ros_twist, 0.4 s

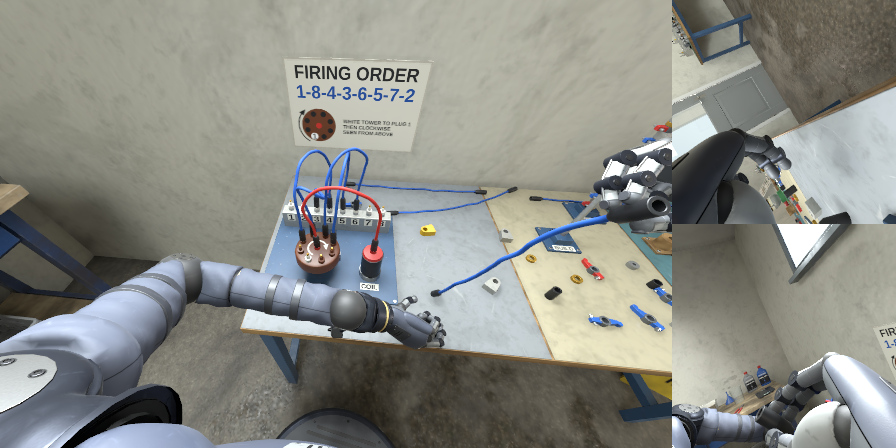R 350 -199 479, -59 77 -26, 65 64 42, 11, tips 15 33 124, 24 59 125, 6 59 125, -10 43 56, -22 42 51. L 412 -119 62, 77 -50 -40, 61 75 26, 60, tips 15 -9 124, 24 -85 126, 6 -85 125, -10 -40 66, -21 -39 60. Base. Camera 126 19 638, 65 16 -74, 24 -97 0

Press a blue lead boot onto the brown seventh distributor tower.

right_twist: {linear: {x: -0.001, y: -0.001, z: -0.001}, angular: {x: 0.00, y: 0.00, z: 0.00}}
right_gripper: {position: 0.000}
right_thumb: {thumb_x: 0.000, thumb_y: 0.000, thumb_z: 0.000}
right_index: {index_x: 0.000, index_y: 0.000, index_z: 0.000}
right_middle: {middle_x: 0.000, middle_y: 0.000, middle_z: 0.000}
right_ring: {ring_x: 0.000, ring_y: 0.000, ring_z: 0.000}
right_little: {little_x: 0.000, little_y: 0.000, little_z: 0.000}
left_twist: {linear: {x: 0.122, y: -0.046, z: -0.066}, angular: {x: 0.22, y: 0.03, z: 0.03}}
left_gripper: {position: 0.047}
left_thumb: {thumb_x: 0.000, thumb_y: -0.010, thumb_z: 0.000}
left_index: {index_x: 0.000, index_y: 0.013, index_z: 0.000}
left_middle: {middle_x: 0.000, middle_y: 0.013, middle_z: 0.000}
left_ring: {ring_x: 0.000, ring_y: 0.000, ring_z: 0.000}
left_little: {little_x: 0.000, little_y: 0.000, little_z: 0.000}
cmd_vel: {linear: {x: 0.000, y: 0.000}, angular: {z: 0.000}}
